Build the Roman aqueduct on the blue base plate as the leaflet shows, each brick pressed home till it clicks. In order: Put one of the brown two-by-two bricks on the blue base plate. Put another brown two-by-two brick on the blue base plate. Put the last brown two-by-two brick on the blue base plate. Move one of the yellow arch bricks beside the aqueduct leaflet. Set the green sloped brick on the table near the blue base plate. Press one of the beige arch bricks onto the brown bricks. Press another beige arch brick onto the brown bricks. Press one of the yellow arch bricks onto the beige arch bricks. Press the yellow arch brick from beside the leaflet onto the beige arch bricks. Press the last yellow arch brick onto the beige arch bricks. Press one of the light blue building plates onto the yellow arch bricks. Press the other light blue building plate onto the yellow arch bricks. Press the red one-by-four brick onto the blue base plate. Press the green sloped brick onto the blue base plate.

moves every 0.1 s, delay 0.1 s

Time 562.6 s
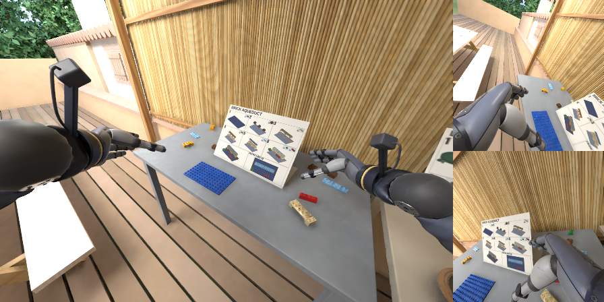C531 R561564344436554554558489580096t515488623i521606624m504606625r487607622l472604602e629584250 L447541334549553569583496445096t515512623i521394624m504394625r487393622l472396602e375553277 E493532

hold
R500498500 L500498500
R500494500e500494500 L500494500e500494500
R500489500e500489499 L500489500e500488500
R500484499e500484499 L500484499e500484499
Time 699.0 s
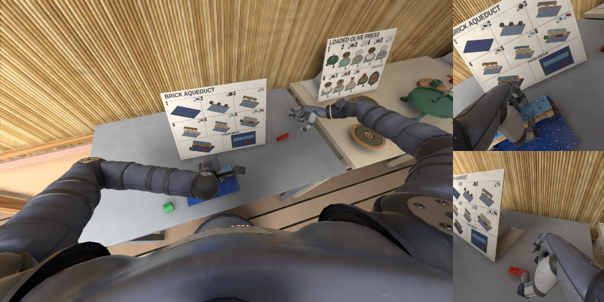C559 R578635370442576470455500589028t516517606i516577607m506544574r490540566l479539559e619569291 L490640312523597506528500404016t519475607i518433608m506455563r490457556l478458551e406593291 E492560

L499504500
hold
hold
L500502500t499495498i501507498
L500504500t498498498i500505498
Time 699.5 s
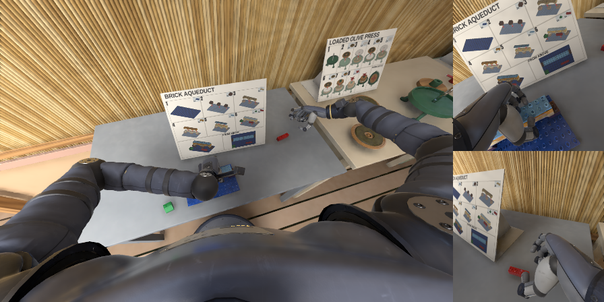C559 R577636370442575470455500589028t516517606i516577607m506544574r490540566l479539559e619569291 L490641312523597506528500404016t518475607i518433608m506455563r490457556l478458551e406593290 E492560

Lt499497498l501501501
Lt499497499
L499501500t500499500i501502500l500499500
L499499500t500501500i501500500l500499499
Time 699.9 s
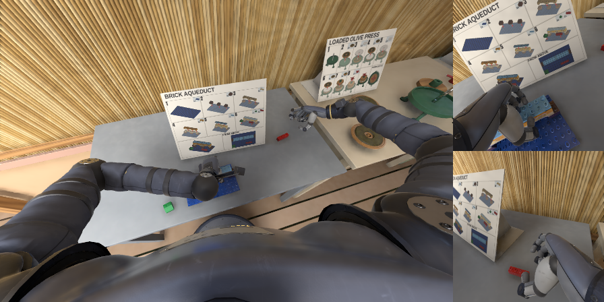C559 R577636370442576470455500589028t516517606i516577607m506544574r490540566l479539559e619569291 L490642312523597507528500404016t518475606i517433608m506455563r490457556l478459551e406594290 E492560

Lt500503500i500498500
Lt499504501i499497500
Lt499505500i499496500
L500498500i499494500m500501505r500502503l500500503
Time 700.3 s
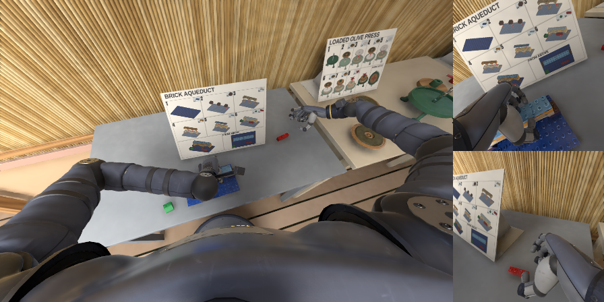C559 R577636369442575470455500589028t516517606i516577607m506544574r490540566l479539559e619569291 L490642312523597506528500404021t518478607i517430608m506455563r490457556l478458550e406594290 E492560

L500492500t499502499m500502507r500501503l500502503
L501486498m500502507r500502506l500502504e501495505
L506489486t499500500i500500499m500500506r500501503l501503506e508500505
L510496476m500499504
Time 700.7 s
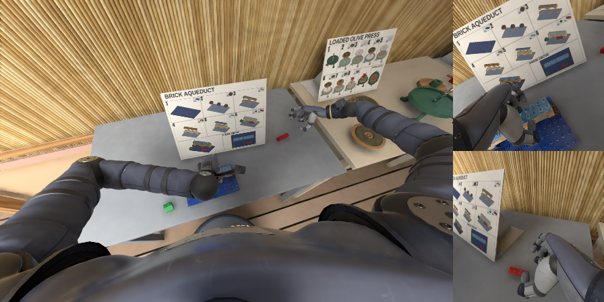C559 R578636369442576470455500589028t516517606i516577607m506544574r490540566l479539559e619569291 L491638311523597507528500404025t517481606i516425608m506458570r490459561l478460554e406593291 E492560

L508504482m500499503r500500502l501501504
L503511494
L500517500r500500502
L499520500r500500502
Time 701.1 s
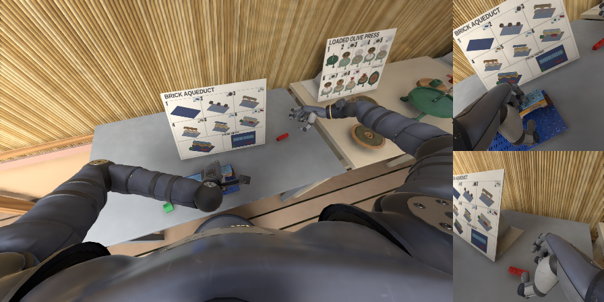C559 R577636370442575470455500589028t516517606i516577607m506544574r490540566l479539559e619569291 L493640305523597507528500404025t516481606i517426607m506456574r490459563l478461559e410596290 E492560

L500524498i499497504r500500502e499505495
L500527498e500505496
L500525497i498495509r500501501
Li497494512
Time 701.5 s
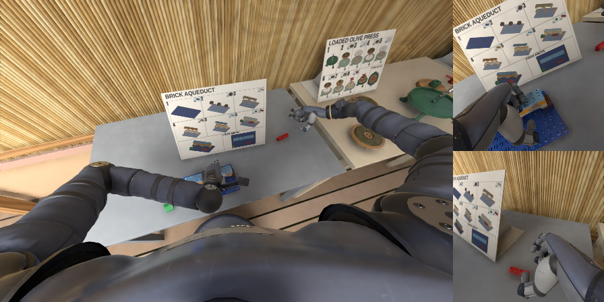C559 R578635370442576470455500589028t516517606i516577607m506544574r490540566l479539559e619569292 L493643307524597511529504404023t516481607i518429599m506456574r490459565l479461559e410597290 E492560

Li497493513
Li497492514
hold
Rt501498504i499503506
Rt503491512i498512514
Rt500482517i499522516
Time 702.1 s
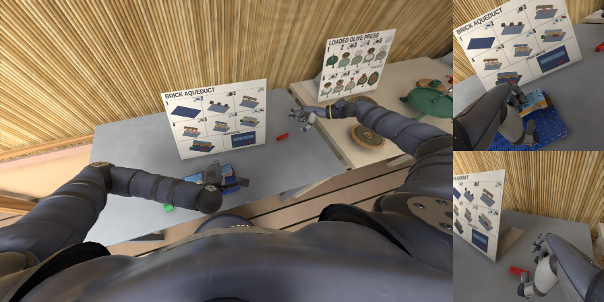C559 R578635370442576470455500589031t517516609i515580612m506544574r490540566l479539559e619569292 L493643308524596513529505404023t516481607i518430599m506456574r490460566l479461559e410597290 E492560

Rt496477512i500523509
Rt498480504i501513502 Li496492514
Ri501505499
Rt500495499
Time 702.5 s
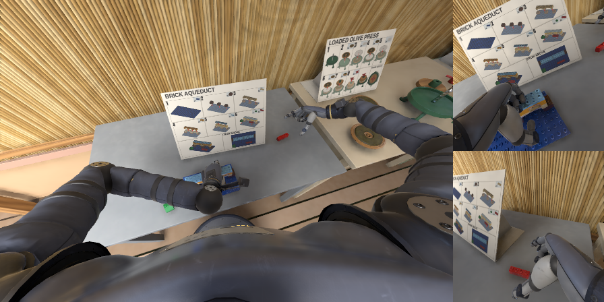C559 R578635370442576470455500589069t515491624i515605624m506544574r490540566l479539559e619569292 L493643308524596513529505404023t516481607i518430599m506456574r490460566l479461559e410597290 E492560

hold
hold
hold
R501507502502500501500t500508501i500492500 L501506495
R501513502504500502500t500512501i500488500 L500489495i496492514e501495505
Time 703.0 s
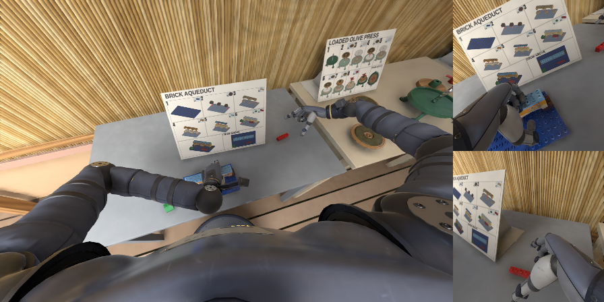C559 R578635370442576470455500589070t515488623i515602625m506544574r490540566l479539559e619569292 L493643308524596512529505404023t516481607i518430600m506456574r490460566l479461559e410597290 E492560

R501518501505500503500t500512501i500488500e495518497 L499480497495502500500i497494509e499491507
R500520499507500504500t500513500i500489500e493522495 L497475500498503499500t500502500i498493503e493488506
R499517498506500503500t500513500i500487500e493518496 L489478501499507497500i500499496e477482500
R500511498504500502500t500512500i500488500e494513498 L481486501500512495500i501501495e459476491
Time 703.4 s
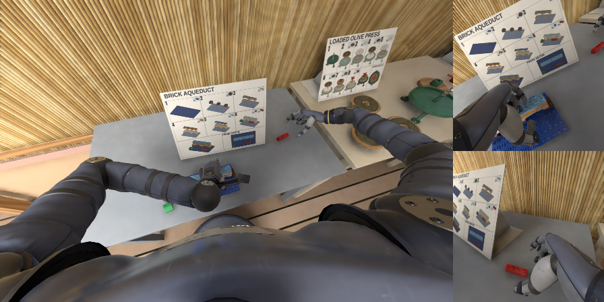C559 R578642369438575477455491589049t515502624i515588625m506544574r490540566l479539559e617576289 L492634305524597507526501404027t516481607i515422613m506456574r490460566l479461559e409594292 E492560

R500506499502500501500t500512500i500488500 L477494502501515494500e449473483
Rt500511500i500495500 L476499502501516493500i501501498
Rt500509500i500495500 L476501500500517493500i500500499
Rt500499500i500496500 L475502499499517493500
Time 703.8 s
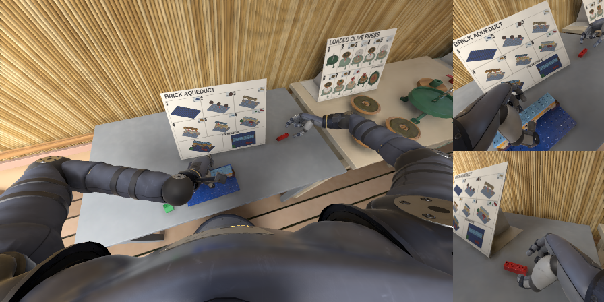C559 R578645369437575479455486588026t515517624i515573625m506544574r490540566l479539559e616579289 L484631306533595502506500400028t516483607i516423608m506456574r490460566l479461559e389583285 E492560

Rt500503499i500491498m500500498r500500498l500500499 L473502496499516493500
Rt500499500i500499500m500500501r500500501l500500501 L471502493499516493500
Rt500506499i500497499m500499500r499500500l500500499 L469502489499517494500e469464462
Rt500502500i500503501m500500501r500500501l500500501 L468502486498517494500
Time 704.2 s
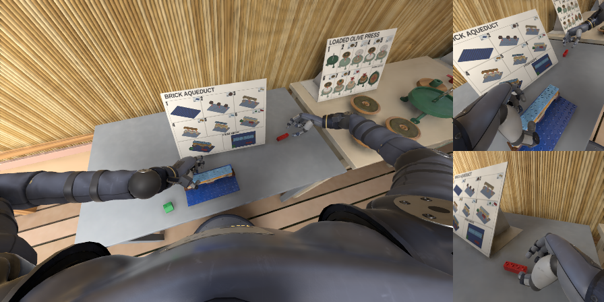C559 R578645369437575479455486588020t515521624i515567624m506544573r490540565l479539559e616579289 L472631304541591491480500402028t516483607i516423608m506456574r490460566l479461559e370569268 E492560

Rt500502500i500498500 L468501483498516495500
Rt500505499i500495499m500500498r500500498l500500499 L469501481498514495500
Rt500501500i500499500m500500501r499500500l501500500 L476501484498511496500
Rt500499501i499503501m500500501r500500501 L485500490498508498500e498477499
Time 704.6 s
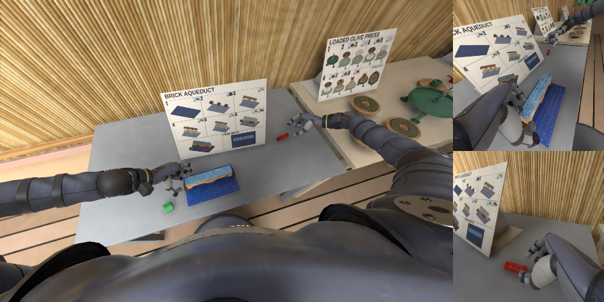C559 R578645369437575479455486588018t515523624i516568625m506543574r490540566l479539560e616579289 L460631297544588480459500409028t516483607i516423608m506456574r490460566l479461559e361554254 E492560

Rr500500501l500500501 L489501494498506499500e500482504
L491502494498505499500e500487503
Ri500501500e500501500 L491502494499505499500e500490500
L490502495499505499500e498495496
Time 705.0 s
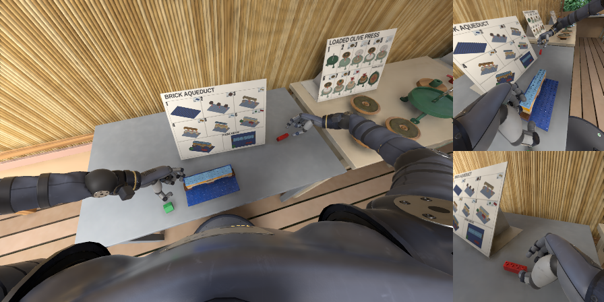C559 R578646369437575479455486588018t515523625i515570626m506543574r490540566l479539560e615579289 L453631292545585473449500414028t516483607i516423608m506456574r490460566l479461559e361546253 E492560

L490501495499505499500e497499492
L489501492499508498500e497509481
L484502490498512497500e496517472
L481502489496515496500e498516479
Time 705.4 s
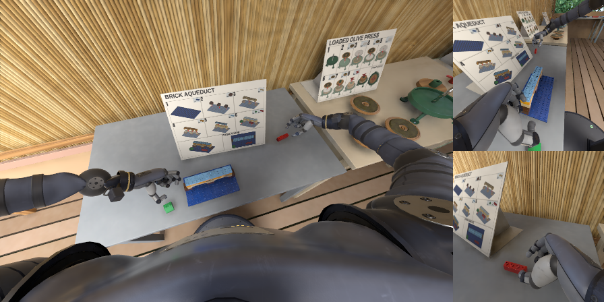C559 R578646369437575479455486588019t515523625i515570626m506543574r490540566l478539560e615580289 L448632289544584468441499419028t516483607i516423608m506456574r490460566l479461559e360546249 E492560

L482502491496516495500e500510494
L485504494495516495500e502509507
L488505497495517496500
L490504498495516496500
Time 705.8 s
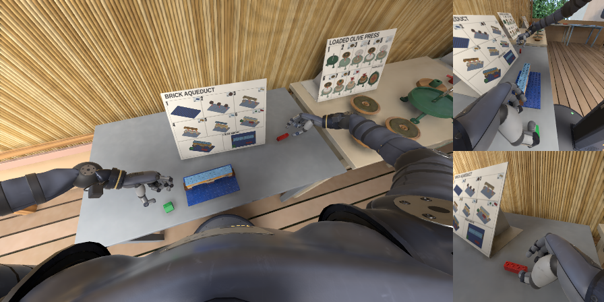C559 R578645369437575479455486588019t515523625i515570626m506543574r490540566l478539560e616580289 L440633285540578453424500435028t516483607i516423608m506456574r490460566l479461559e359551244 E492560

L491503498495513497500
L493503498496510498500
L495503499498508499500
L497502500499505499500
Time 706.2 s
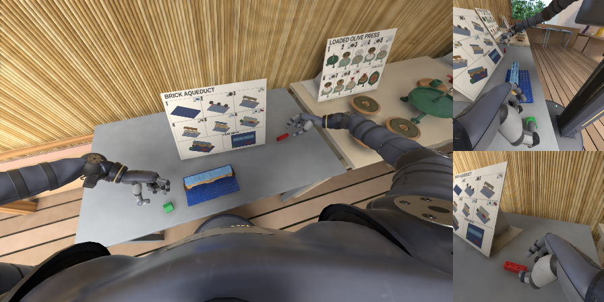C559 R578646369437575479455486588019t515523625i515570626m506543574r490540566l478539560e616580289 L436634283533573440412500452028t516483607i516423608m506456574r490460566l479461559e361554252 E492560

hold
hold
hold
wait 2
L501499500500501500500
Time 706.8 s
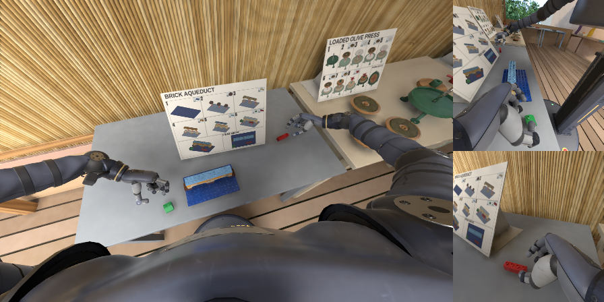C559 R578645369437575479455486588019t515523625i515570626m506543574r490540566l478539560e616580289 L435635283531572438410500456028t516483607i516423608m506456574r490460566l479461559e361554254 E492560

L503499500500502500500
L506498501500502499500e501503503
L507496502500503499500e502507503
L509496502500504499500e502510502
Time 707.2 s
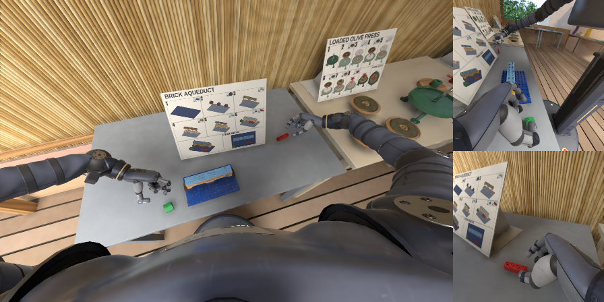C559 R578646369437575479455486588019t515523625i515570626m506543574r490540566l478539560e616580289 L437634283530572437409501458028t516483607i516423608m506456574r490460566l479461559e362555255 E492560

L511495502500505499500e503512504
L512494502500505498500e504513505
L513494504500505498500e505516505
L513494504500505498500e505517504
